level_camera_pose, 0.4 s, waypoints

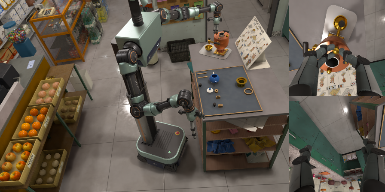R 104 1125 807, 27 96 -12, 42 0 91, 126, tips 0 -75 146, 12 74 147, -12 74 147. L 435 1183 1863, 0 100 0, 38 0 93, 8, tips 0 13 145, 12 -13 146, -12 -12 146. Base. Camera 2268, -14 70 70, 98 19 0
R526781452527596488542500591126t500500500i500500500m500500500 L609796716500600500538500593008t500500500i500500500m500500500 B500500500

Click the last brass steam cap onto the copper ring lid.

L609799716500600500539499592000t500493497i500507498m500505498 B500500501
